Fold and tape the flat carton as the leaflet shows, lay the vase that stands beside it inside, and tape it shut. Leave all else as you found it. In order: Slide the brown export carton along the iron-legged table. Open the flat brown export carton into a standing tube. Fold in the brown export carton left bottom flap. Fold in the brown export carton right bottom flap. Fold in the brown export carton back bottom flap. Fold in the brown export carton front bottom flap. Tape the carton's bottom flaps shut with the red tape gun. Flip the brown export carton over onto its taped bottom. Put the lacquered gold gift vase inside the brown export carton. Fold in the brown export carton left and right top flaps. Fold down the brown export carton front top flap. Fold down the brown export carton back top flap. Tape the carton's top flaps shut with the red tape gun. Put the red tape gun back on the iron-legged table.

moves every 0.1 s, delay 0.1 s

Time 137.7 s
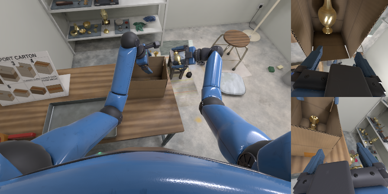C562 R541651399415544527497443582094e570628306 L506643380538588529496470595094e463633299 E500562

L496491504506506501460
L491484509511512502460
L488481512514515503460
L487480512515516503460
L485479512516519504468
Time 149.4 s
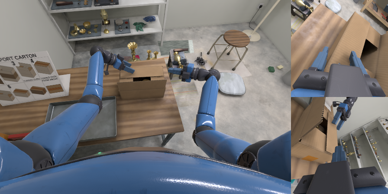C562 R533651377411525538494412546000e563645279 L478669394574567509536473411063e441627309 E500562

R462472471477508496500
R459481469475511496500
R461490471475515495500
R464498474475518495500
R469503479476522495500
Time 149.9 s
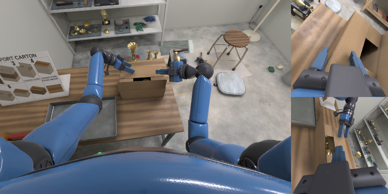C562 R513638362422550539500439579000e555648270 L478669394574567509536473411063e441627309 E500562

R475505484479525495500
R479505487483528496500
R479504490486530499500
R475503490489530503500
R471504489491528507500
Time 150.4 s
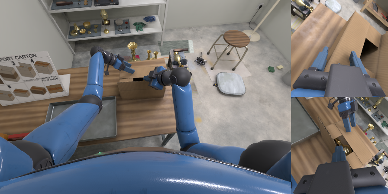C562 R499640353448570549540470586000e548649265 L478669394574567509536473411063e441627309 E500562

R466506487493524511500
R463509486495519514500
R466512487496513513500
R472515491496508511500
R480519498497504508500
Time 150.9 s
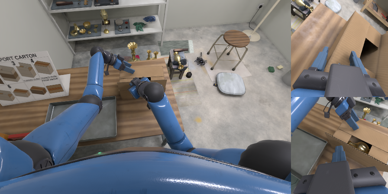C562 R481644345457568559576491565000e545650259 L478669394574567509536473411063e441627309 E500562

R488521503498501505500
R495514503499500503500
hold
R500501501500500500500
R500500501
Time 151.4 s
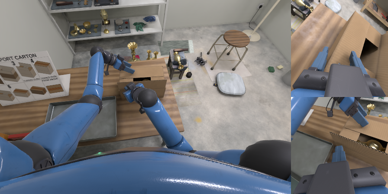C562 R474652345453566559579500562000e547650256 L478669394574567509536473411063e441627309 E500562

R500500502
R500500509 L501504499
R499500516 L501505498
R499500520500501500500 L501505498
R499501522501501500500 L501506498
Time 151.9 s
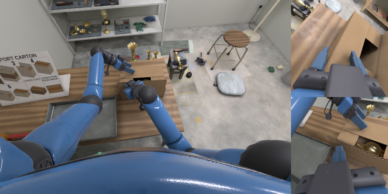C562 R474652350454566559579500562000e545650259 L479669394574567509536473411063e441628309 E500562

R499503522503500502500
R499505523504500503500
R499508523506500505500
R501511523509501507500
R504513521511501508500
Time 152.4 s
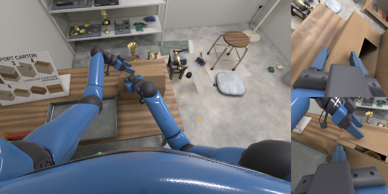C562 R473654361449558564578500562000e544649263 L479669394574567509536473410063e441628309 E500562

R508515518512501509500
R513517515511501509500
R516518512510501507540
R518517510509501506540
R519516509507500505540
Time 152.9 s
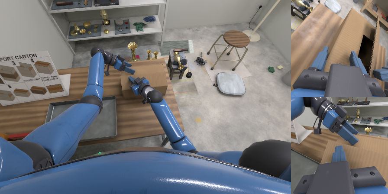C562 R478660369442533574579500562000e549651256 L479669394574566509535473410063e442628309 E500562

R518513509506500503540
R516510510505501502540
R513508509504501502540
R511506509504500501540
R510505509504500501540
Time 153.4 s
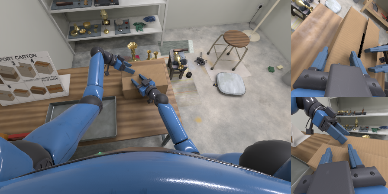C562 R486664373440520578579498561053e551651254 L479669394574567509536473411063e441628309 E500562

R509504508503500501533
R506504505502500501500
hold
hold
R499505500498500498500
